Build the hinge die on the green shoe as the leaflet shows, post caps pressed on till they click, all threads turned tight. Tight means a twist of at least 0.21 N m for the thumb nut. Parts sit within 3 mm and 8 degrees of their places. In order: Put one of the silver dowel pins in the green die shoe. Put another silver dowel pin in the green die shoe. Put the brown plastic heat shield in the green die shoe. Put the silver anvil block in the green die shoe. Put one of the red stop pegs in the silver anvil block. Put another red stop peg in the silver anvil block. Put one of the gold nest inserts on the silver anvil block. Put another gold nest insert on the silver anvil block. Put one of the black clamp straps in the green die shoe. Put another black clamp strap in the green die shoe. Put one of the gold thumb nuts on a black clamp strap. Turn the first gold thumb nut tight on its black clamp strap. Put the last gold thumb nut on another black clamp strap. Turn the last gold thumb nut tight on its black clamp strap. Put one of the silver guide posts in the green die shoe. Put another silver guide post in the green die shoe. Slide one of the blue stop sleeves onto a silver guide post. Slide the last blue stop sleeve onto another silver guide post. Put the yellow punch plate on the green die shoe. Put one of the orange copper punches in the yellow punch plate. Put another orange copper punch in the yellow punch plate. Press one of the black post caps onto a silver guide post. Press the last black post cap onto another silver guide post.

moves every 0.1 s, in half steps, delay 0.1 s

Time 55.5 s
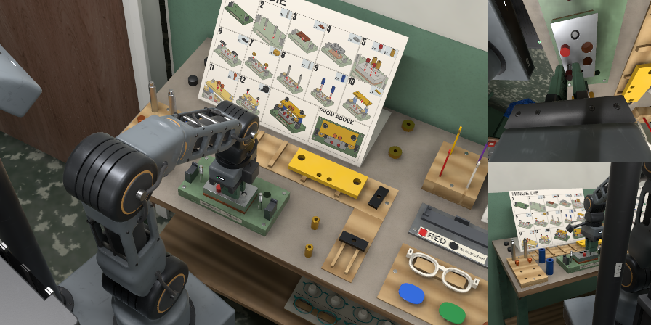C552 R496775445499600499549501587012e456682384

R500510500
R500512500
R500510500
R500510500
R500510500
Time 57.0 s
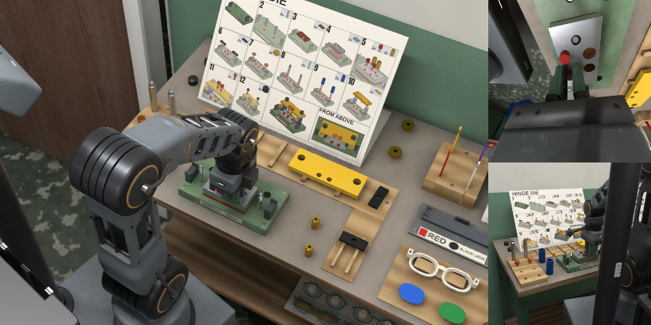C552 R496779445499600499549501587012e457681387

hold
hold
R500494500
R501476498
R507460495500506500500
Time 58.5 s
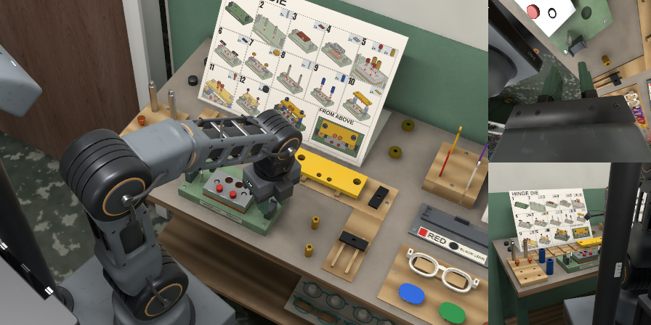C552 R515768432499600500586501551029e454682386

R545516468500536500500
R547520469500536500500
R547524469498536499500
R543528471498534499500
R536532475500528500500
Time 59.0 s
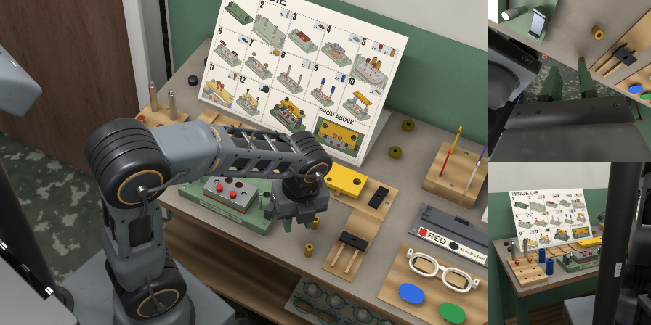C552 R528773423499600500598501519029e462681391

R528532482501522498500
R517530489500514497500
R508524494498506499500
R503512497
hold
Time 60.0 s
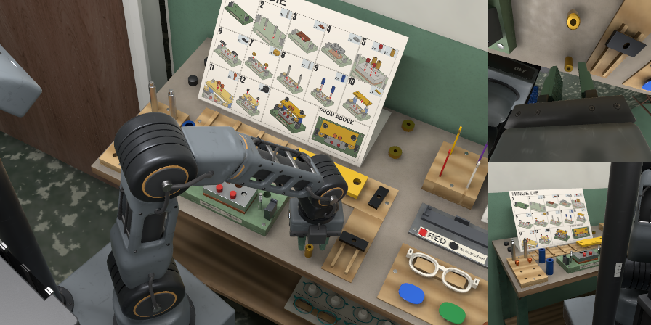C552 R534781419500600500600500501029e470682394

R498522499
R500516500
R500508500
R500504500
hold
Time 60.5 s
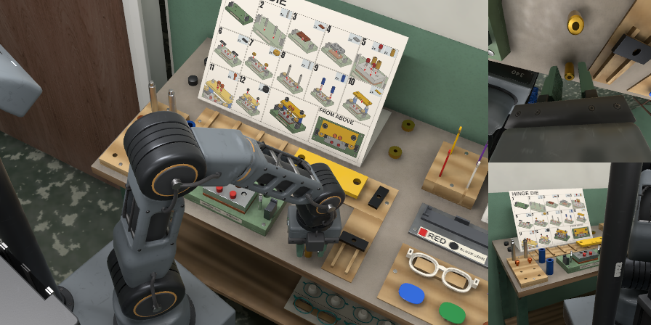C552 R534787418500600500600500501029e473683395

hold
R500498500500500500471
hold
R500500500
hold
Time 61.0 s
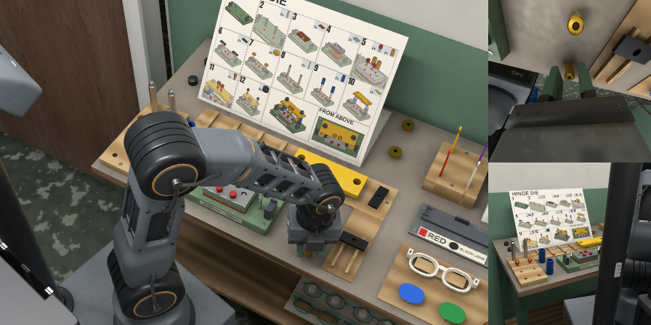C552 R534787418500600500600500501023e473683395

hold
hold
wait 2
R499484502
R495466503
R487448513
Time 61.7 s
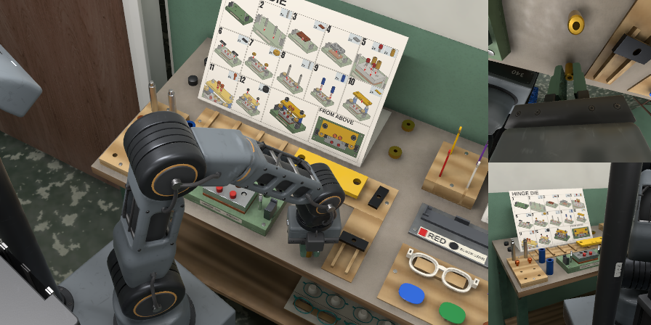C552 R534786419499600499600501501014e472683394

R475442526
R461442540
R450446550
R444454558
R440464562
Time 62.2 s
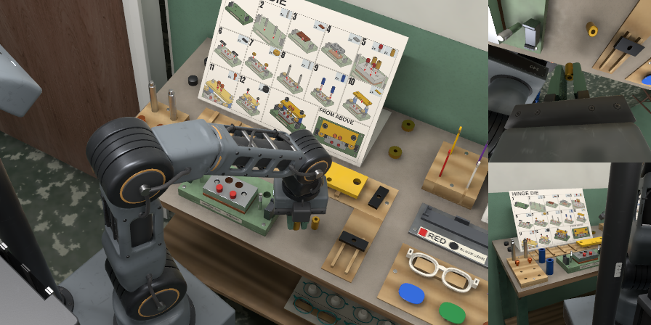C552 R525771427500600499600500501014e460681390

R436474564
R435482565
R434496567
R436508564
R448524553
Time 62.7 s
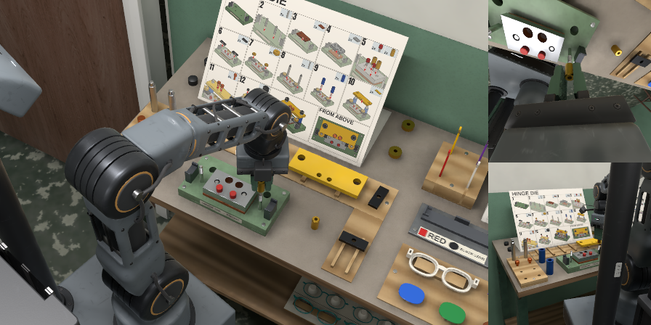C552 R508765444500600499600500501014e456682386

R464534537
R480534520
R492526509502500501500
R497516503
hold
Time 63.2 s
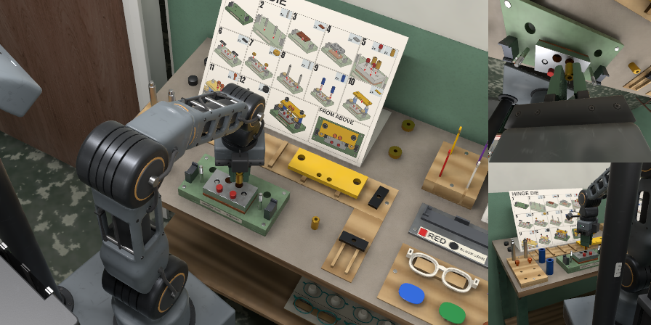C552 R499772453500600499600500501014e459681390

hold
hold
R501500498
R501500496
R501502496
R501506498
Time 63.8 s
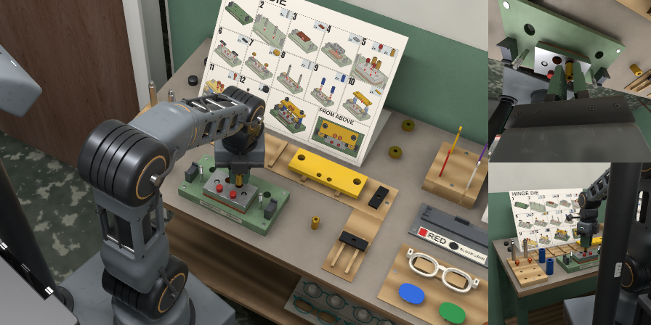C552 R499773452500600499600500501014e459681390

R500510500
R500510500
R500508500
R500510500
R500510500
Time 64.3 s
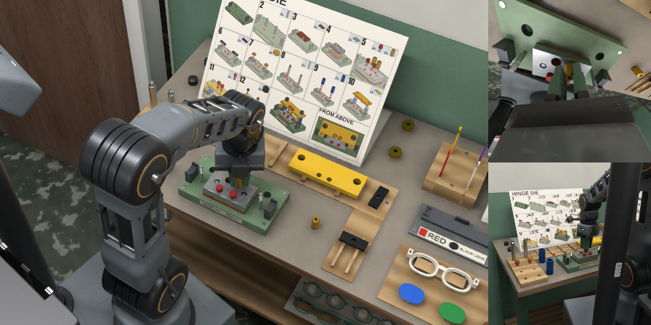C552 R499775452500600500600500501014e460681391

R500510500
R500510500
R500510500
R500508500
R500508500
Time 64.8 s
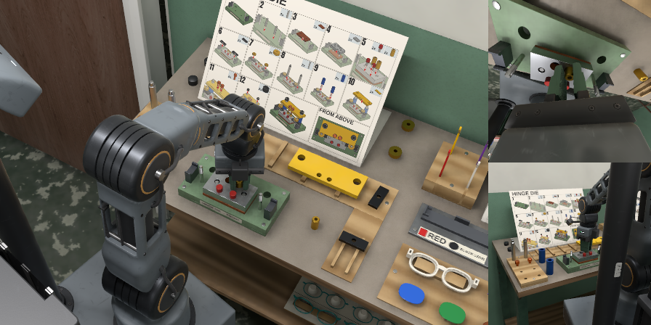C552 R499778452500600499600500501014e461682393

R500508500
hold
hold
R500500500
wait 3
R500500500500500500510
R500500500500500500508
hold
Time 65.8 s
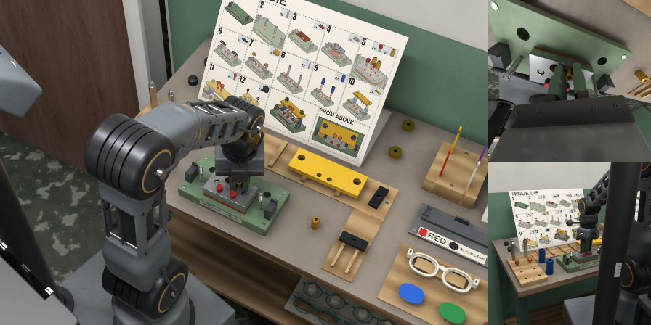C552 R499779452500600499600500501014e461682393

hold
hold
hold
R500494500
R500480500
R509466495
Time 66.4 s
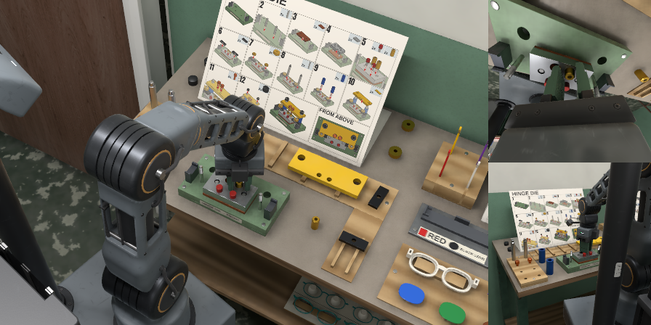C552 R499778452500600499600500501022e461682393

R533460486500494500500
R556464477500490500507
R574474468500486500500
R585486461500484500500
R589498459498482499500
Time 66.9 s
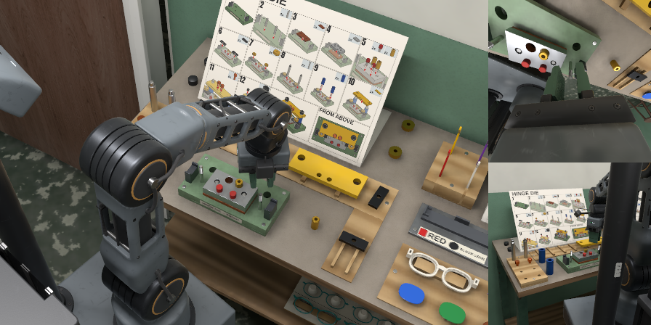C552 R513769446499600500600501510022e460681391

R590510461498482499500
R586522463498484499500
R578534466498486499500
R557544475498488499500
R537544484
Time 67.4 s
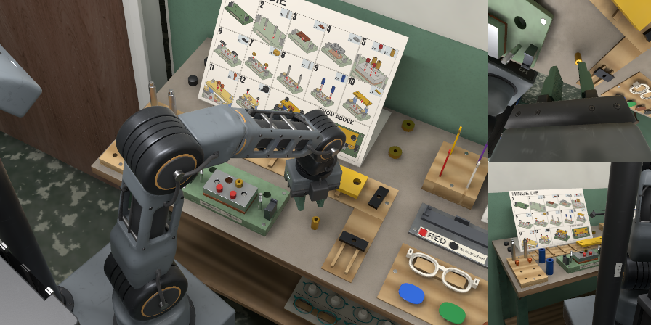C552 R535774437499600500597501524029e471683397

R518538491501496498500
R505526497
hold
R500502500
hold
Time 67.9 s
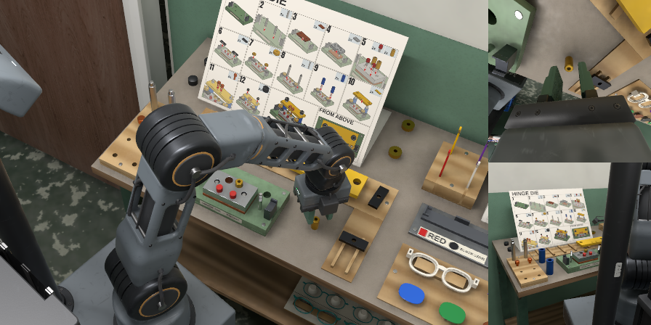C552 R538781435500600500596500527029e477684400

hold
R500512500
R498522499
R498524499
R498522499
R500516500
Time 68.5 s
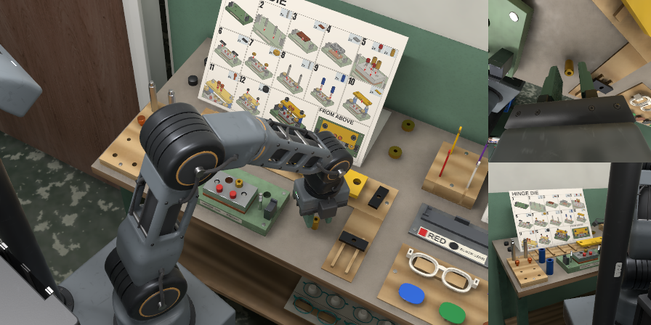C552 R538785435500600500596500527029e479685401

R501508498
R500504500
R500502500
hold
R500500500500500500470
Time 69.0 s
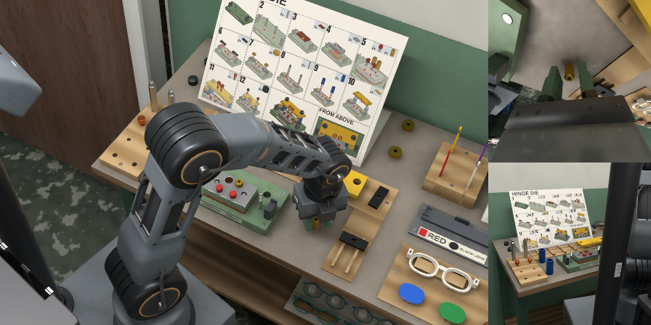C552 R538787435500600500596500527029e480685401

hold
hold
hold
hold
hold
hold
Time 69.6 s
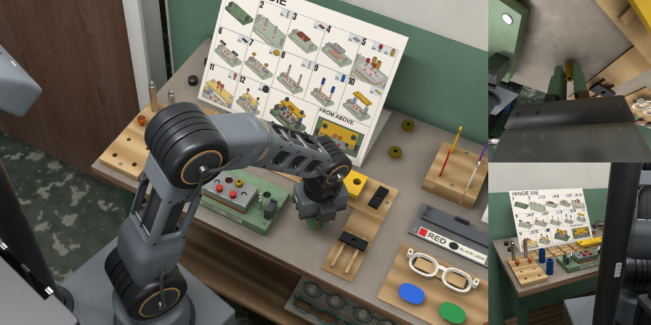C552 R538787435500600500596500527014e480685401

hold
R497480500
R493458502500496500500
R477442512500488500500
R459436521499480502500
R440440528499470502500
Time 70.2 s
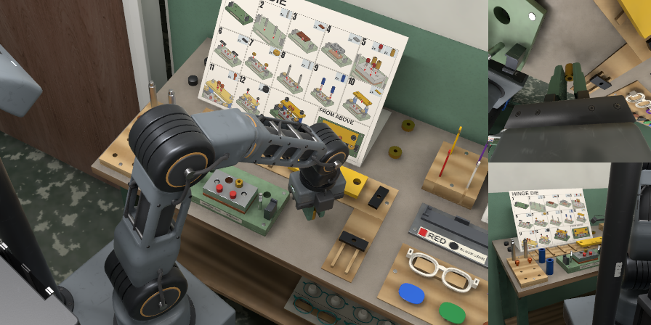C552 R535778437500600500594500533014e475684399

R431448533500464500500
R425460536500462500500
R424470535500462503500
R424480535500462503500
R425486536502462501500
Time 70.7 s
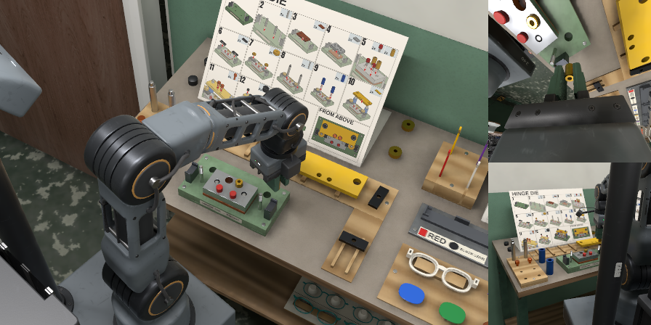C552 R515766445500600499578501562014e461682392

R425496536502462501500
R426506535500462503500
R437522528500468503500
R452532523502474501500
R472534515502484501500
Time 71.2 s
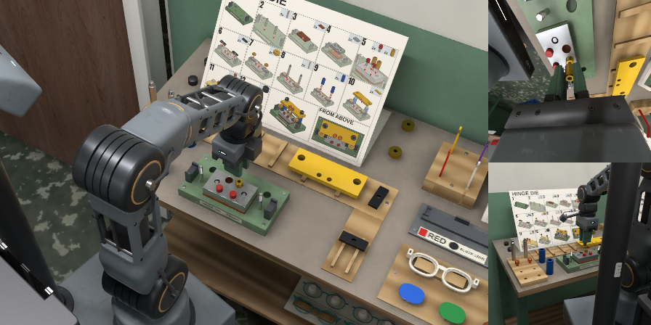C552 R497768454499600499554501584014e458681388

R486530507
R496518502500498500500
hold
R500500500
R500500500
hold
R498502499
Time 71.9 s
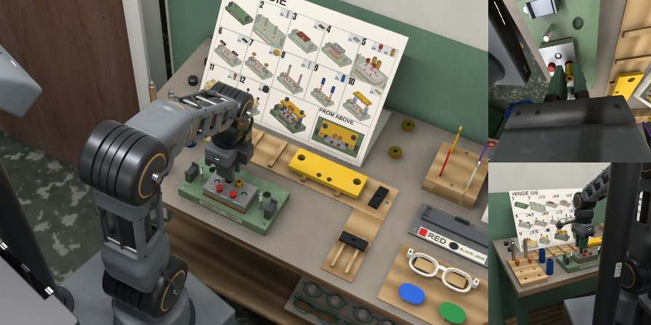C552 R494773455499600500549501587014e459681390

R500504497
R501506498
R500508500
R500510500
R500512500
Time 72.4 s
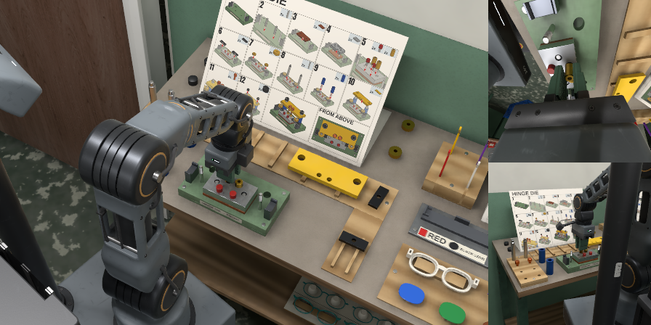C552 R494774455499600500549501587014e460681391

R500512500
R500510500
R500510500
R500510500
R500510500
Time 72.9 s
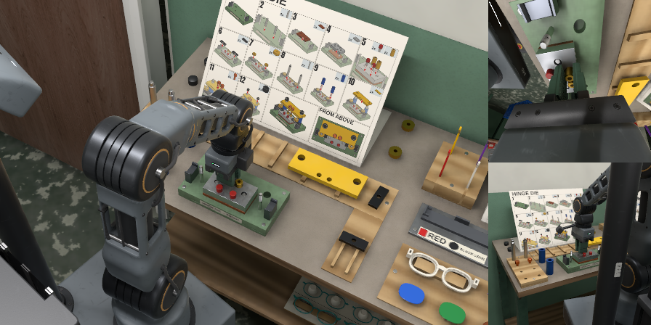C552 R494778455499600500549501587014e460682392

R500510500
hold
R500504500
hold
hold
R500500500
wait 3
R500500500500500500510
R500500500500500500508
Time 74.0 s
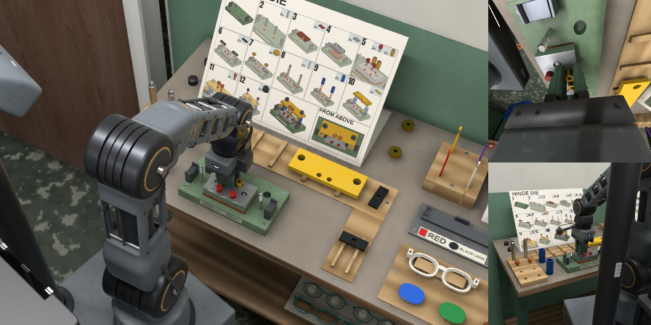C552 R494779455499600500549501587014e461682393

hold
hold
R500494500
R501478498
R509464495
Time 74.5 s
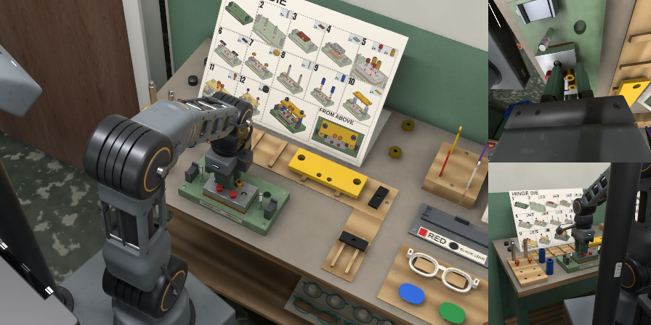C552 R494778455499600500549501587022e461682393

R531454484
R557456472500500500512
R578468463
R588482457
R594492453
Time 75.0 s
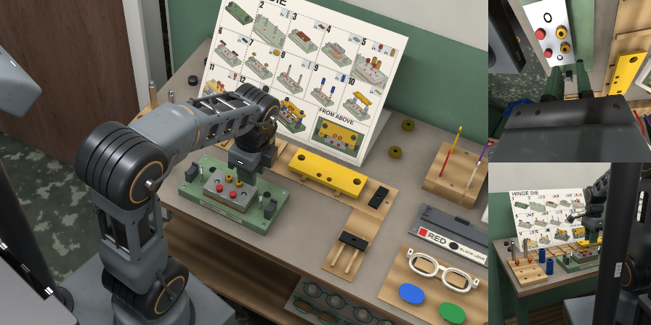C552 R508768449499600500549500587028e459681389

R594500453
R594506453
R595512452
R594518453
R593524455497500497500
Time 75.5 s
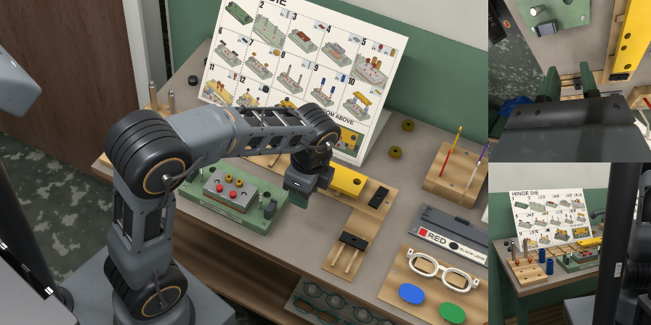C552 R533769436499600500549500587034e467682395

R590534455
R582540459
R564546467
R544544479
R525538489
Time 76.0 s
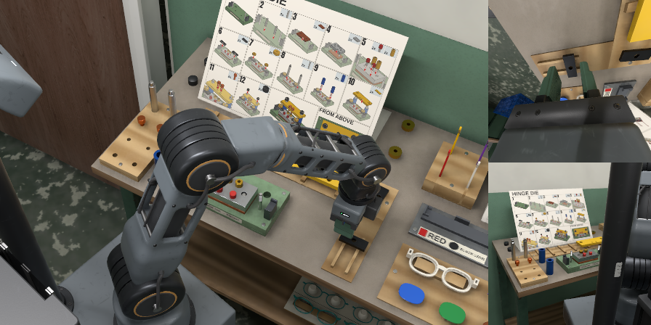C552 R554778426499600499549501587034e484686399

R509528495
R501514498
hold
hold
R498512499
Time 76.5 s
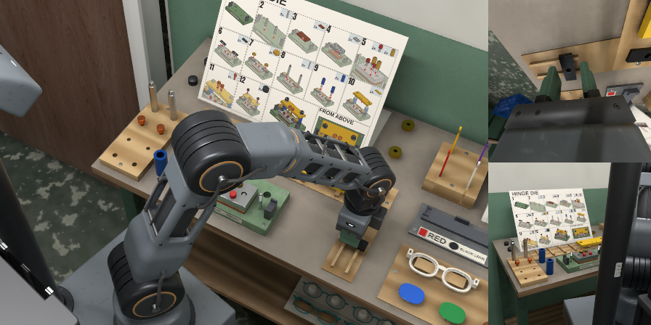C552 R556783425499600499549501587034e488688400

R497524497
R497524497
R498516499
R500510500
R500508500
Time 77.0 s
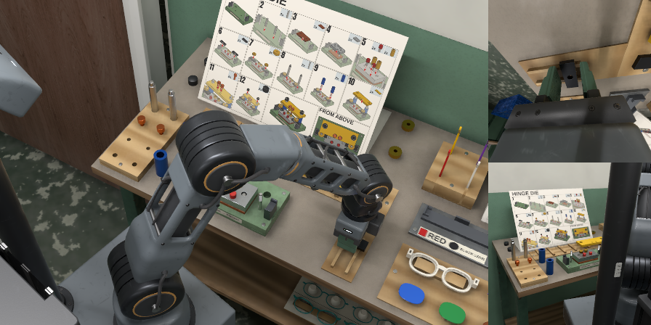C552 R555788424500600499549501587034e490689401

hold
hold
R500500500500500500465
hold
hold
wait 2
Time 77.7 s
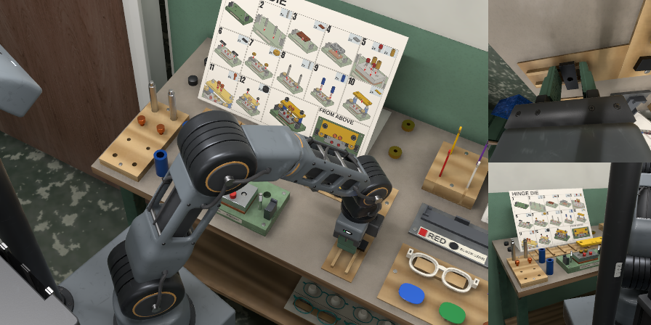C552 R555789424500600499549501587028e491689401

hold
hold
hold
R499484502
R496464502
R484448507
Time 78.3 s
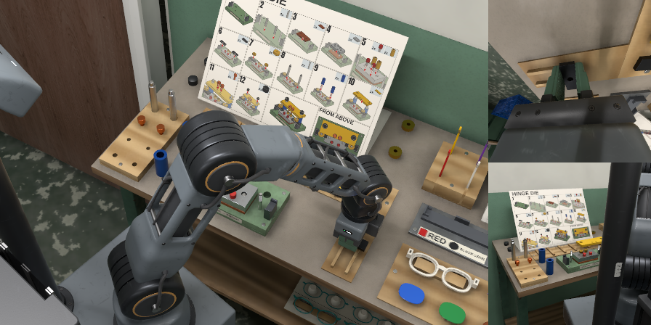C552 R555788424499600499549501587021e490689401

R470440514
R452438520
R435444524
R425454531
R421464533
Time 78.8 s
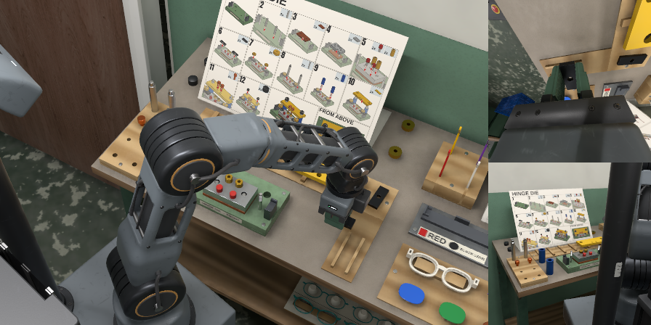C552 R545772429500600499549501587021e476684397

R418472533
R415480533
R412490536
R415498536
R427508531
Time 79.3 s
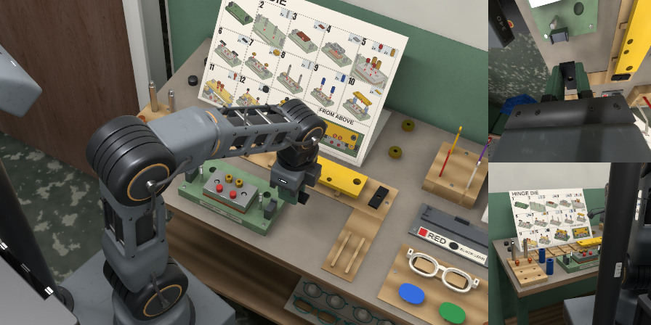C552 R522766438500600499549501587021e461681390

R444518523
R466524513502500501500
R482522506
R493514502
R499504502
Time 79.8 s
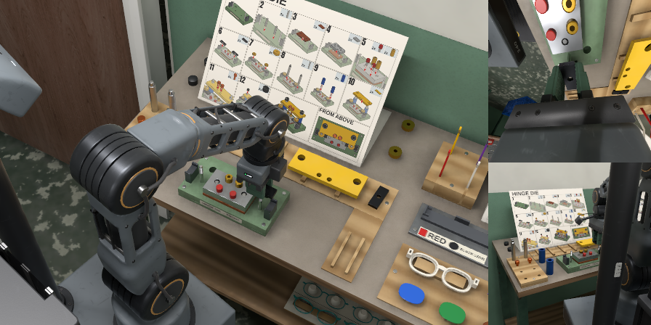C552 R509770443500600499549501587021e457681388

hold
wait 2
R500500500
R498502499
R498506499
R498510499
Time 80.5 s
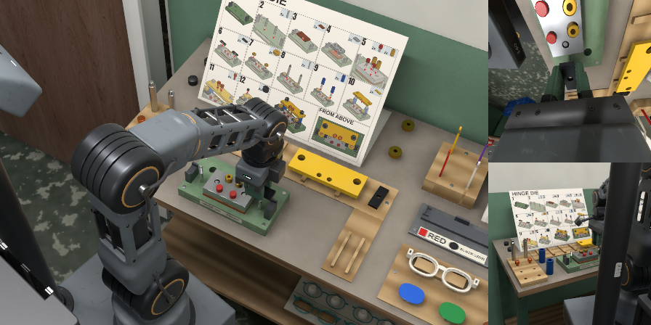C552 R509771443500600499549501587021e458681388

R501512498
R501510498
R500510500
R500510500
R500510500
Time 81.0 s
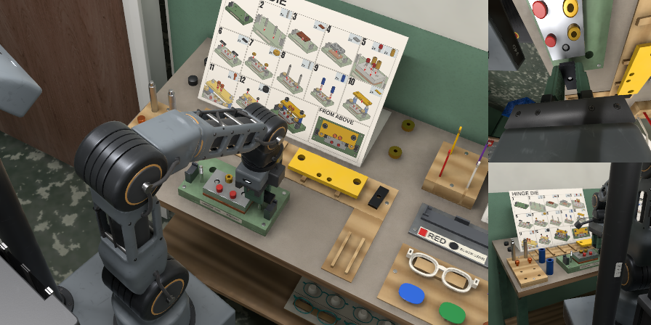C552 R509774442500600499549501587021e459681389

R500510500
R500512500
R500512500
R500510500
R500510500
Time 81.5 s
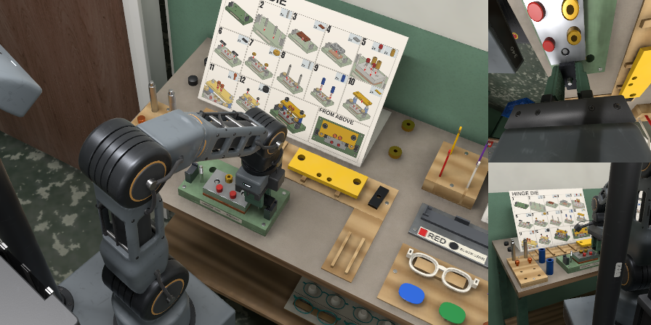C552 R509777442500600499549501587021e460681390

R500510500
R500510500
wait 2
R500502500500500500510
R500502500500500500508
hold
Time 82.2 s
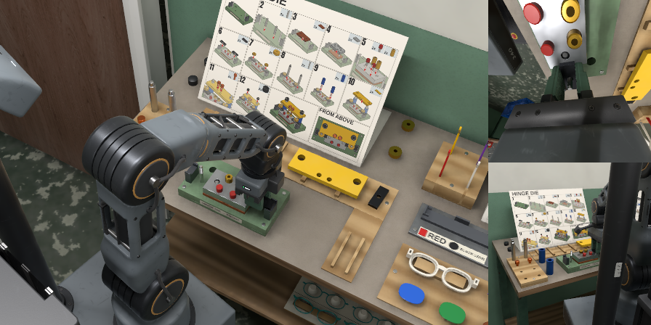C552 R509779442500600499549501587021e461681391

hold
hold
hold
R502498501
R503480500500498500500
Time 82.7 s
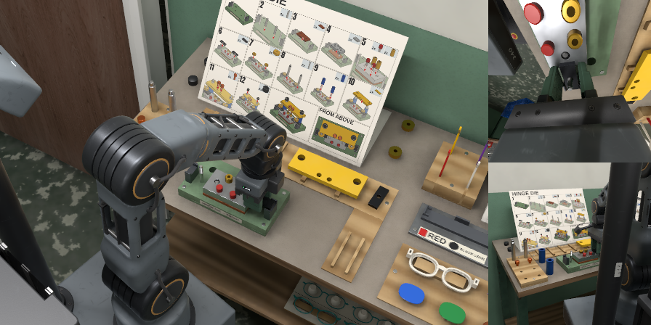C552 R509779442500600499549501587029e461681391

R507462498500494500500
R518460494500486500500
R530466492500476500505
R540476489500466500500
R544484488500462500500
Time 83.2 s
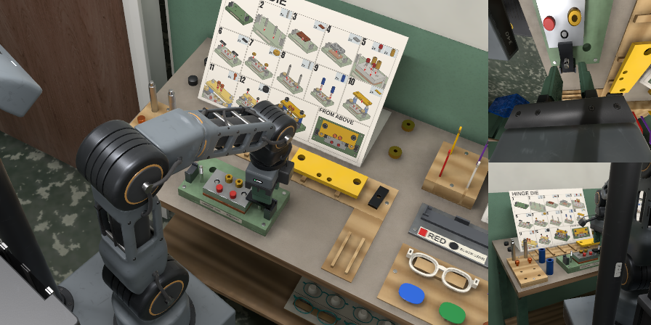C552 R514771441500600500536500593030e459681389

R547490490500462500500
R547492490500462500500
R549498491498462499500
R549500491498462499500
R549502494500462500500
